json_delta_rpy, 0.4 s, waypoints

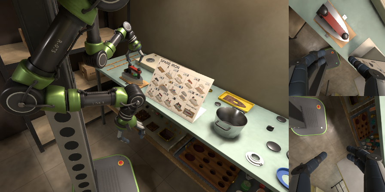R 161 -217 152, 31 1 -95, 95 4 31, 49, tips 0 -34 146, 12 32 147, -12 32 147. L 342 417 230, 0 0 -100, 91 -41 0, 56, tips 0 37 145, 12 -36 146, -12 -36 146. Base. Camera 13 -731 775, 28 76 -59, 95 -31 4

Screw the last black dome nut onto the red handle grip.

{"right": {"position": {"x": -0.7, "y": -0.7, "z": 0.0}, "rotation": {"roll": -0.1, "pitch": 0.0, "yaw": 0.0}, "thumb": {"thumb_x": 0.0, "thumb_y": -0.3, "thumb_z": 0.0}, "index": {"index_x": 0.0, "index_y": 0.4, "index_z": 0.1}, "middle": {"middle_x": 0.0, "middle_y": 0.4, "middle_z": 0.1}}, "left": {"position": {"x": -34.7, "y": -25.9, "z": 7.3}, "rotation": {"roll": 0.0, "pitch": 0.4, "yaw": 5.6}, "grip": 0.47, "thumb": {"thumb_x": 0.0, "thumb_y": 1.4, "thumb_z": 0.0}, "index": {"index_x": 0.0, "index_y": -1.1, "index_z": -0.1}, "middle": {"middle_x": 0.0, "middle_y": -1.3, "middle_z": -0.1}}, "base": {"forward": 0.0, "left": 0.2, "turn_left": 0.0}}
